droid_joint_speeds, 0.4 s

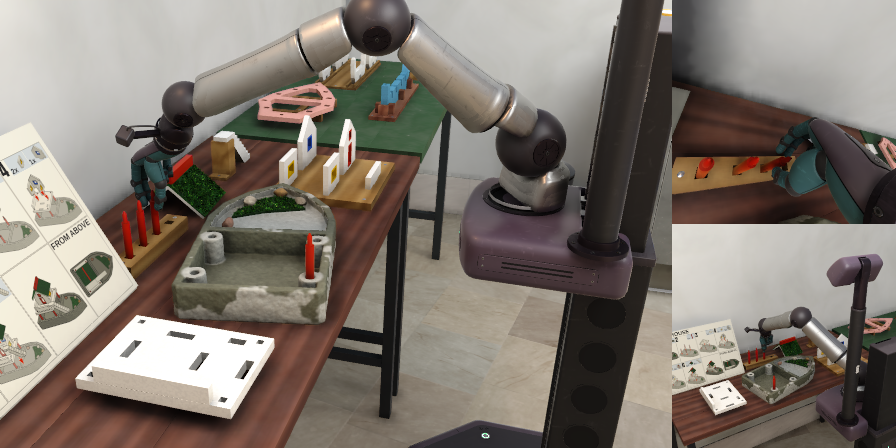R joints -32 53 -28 68 -8 37 54, 723 125 93, 0 0 -100, 88 -48 0, 21, tips 15 30 124, 23 65 125, 6 67 124, -10 40 65, -21 39 58. Torso joints 645. Camera 50 1208 635, 25 -87 -43, -96 -29 1

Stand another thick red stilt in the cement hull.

[0.00, 0.00, 0.00, 0.00, 0.00, -0.01, 0.00, 0.82, 0.000, 0.010, 0.000, 0.000, -0.009, 0.000, 0.000, -0.009, 0.000, 0.000, -0.001, 0.001, -0.001, 0.000, 0.001, 0.000]
